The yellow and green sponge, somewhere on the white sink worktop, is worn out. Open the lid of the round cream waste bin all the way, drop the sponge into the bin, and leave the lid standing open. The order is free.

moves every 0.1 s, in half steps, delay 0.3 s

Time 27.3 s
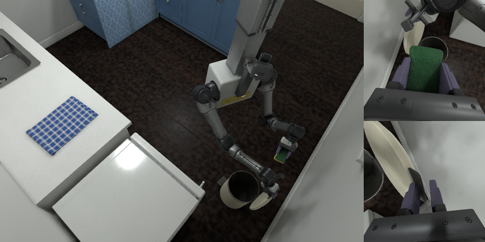C561 R659860314541577451549437441023e586839397 L671833370466571438416507554052e674857456

R456480512503506497531 L452592485502492500500
R448492504503508495500 L453592481502492500500
R441502497504510493527 L454588477502492500500e456512523
R438510494504512491500 L452588475502492502500e461508516
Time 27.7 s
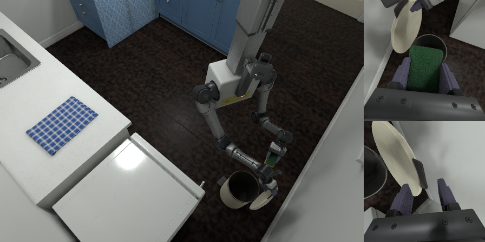C561 R652855319541577451547436439059e581843400 L660852367469571437413505549052e663862464

R438510492504514491517 L453588471503492503500
R440510492506512491500 L456590469504492501500
R438510494506512491500 L459588464502494500500
R438508494504512491500 L459586462502494500500
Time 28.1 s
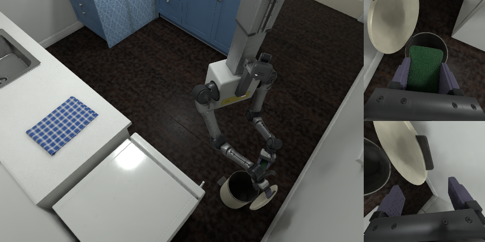C561 R640856318542576450538435434094e575849403 L650871362471572437410502544052e654864468

R440510494504512491500 L459586462502494500500e472492477
R440510492504512493500 L462586460502494500500e478490470
R440510492506512493500 L467586457502494502500e482488463
R444508493506512491500 L470586460502494502500e491486459
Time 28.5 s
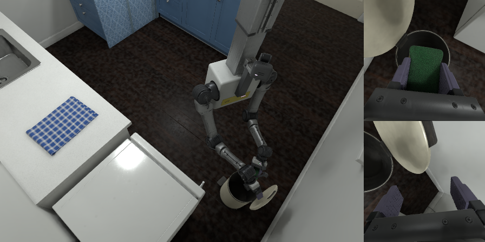C561 R628858317542575449529436429094e570852405 L643887355473573437409501541052e648864466

R446508494504510493500 L477586464e506484456
R452506495504510493500 L485584468e517482453
R460508497503508495500 L492580472e518478447
R468504497503506495500 L497568477e514476450
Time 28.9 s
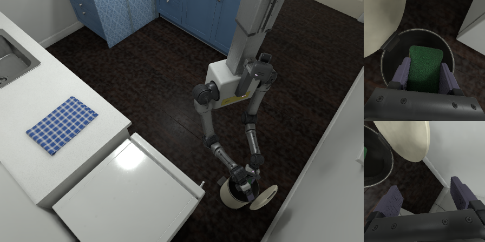C561 R616859315542574448518437425094e564855408 L635905347475574437407500537052e644861458

R474504496501504496500 L498550481
R484502498500504498500 L498528489
hold
hold
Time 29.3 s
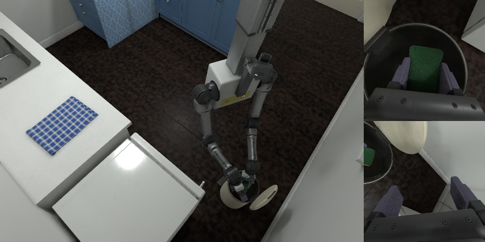C561 R607861315543574448511438422094e560857410 L633922341475574437407500537052e647856446

hold
L500500500
R500500498 L498500500500500500528
hold
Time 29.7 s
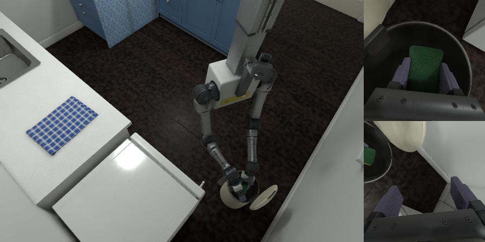C561 R607861315543574447511438422094e560857410 L633923341475574437407500537052e647855444

hold
hold
hold
hold
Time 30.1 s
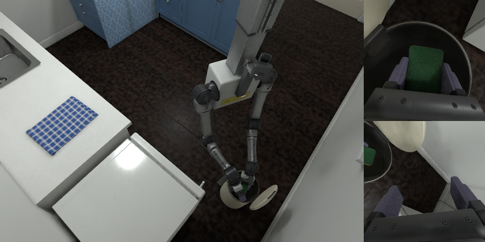C561 R607861315542574447511438422094e560857410 L633923341475574437407500537068e647855444

L502494500500500500514
L502468509
L506440520
L509416533
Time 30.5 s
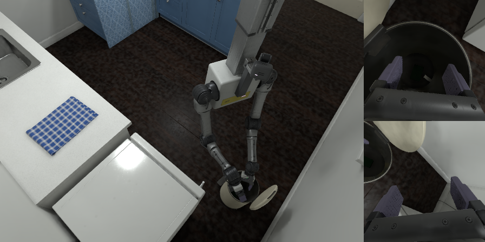C561 R607861315542574447511438422094e560857410 L633923341475574437407500537084e647855444

L515404540e501528566
L519402550e507524567
L522406556e508520563
L523414559e507516559
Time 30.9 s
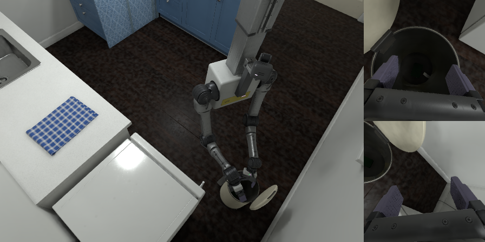C561 R607861315543574447511438422094e560857410 L635907347475574437407500537094e646861457

L522422556e507514549
L518436547e491508537
L514452536e476504525
L506474518e479500512
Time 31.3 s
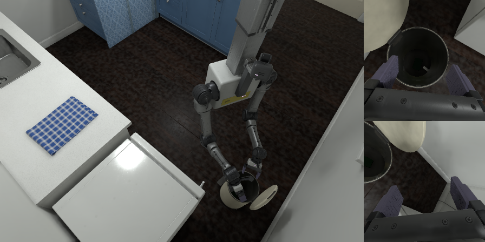C561 R607861315543574447511438422094e560857410 L639891357475574437407500537094e647864467

L503490505
hold
L502500500
hold
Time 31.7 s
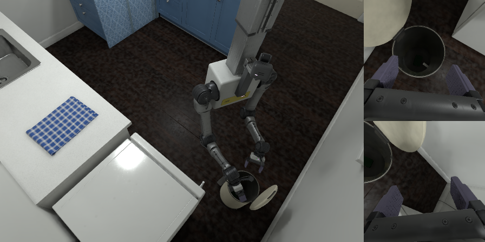C561 R606861315542574447511438422094e560857410 L641882364475574437407500537094e644865472

hold
hold
hold
hold
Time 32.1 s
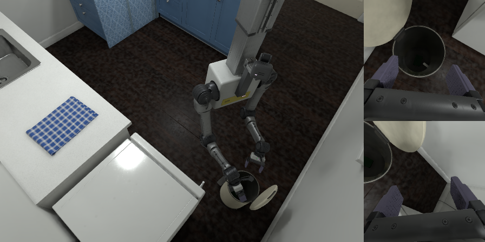C561 R607861315542574447511438422094e560857410 L641882364475574437407500537094e644865472

hold
hold
hold
hold
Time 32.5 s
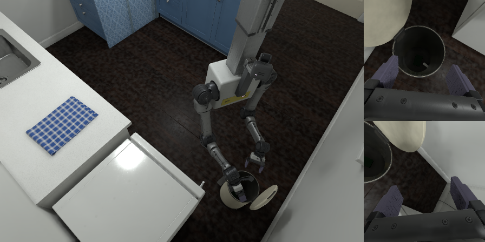C561 R607861315542574447511438422094e560857410 L641882364475574437407500537094e644865472

hold
hold
hold
hold
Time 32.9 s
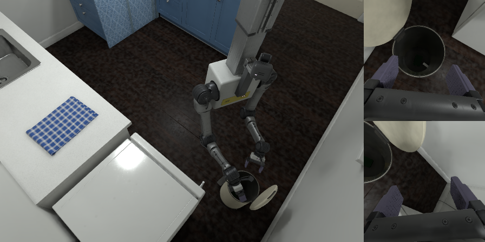C561 R607861315542574447511438422094e560857410 L641882364475574437407500537094e644865472

done
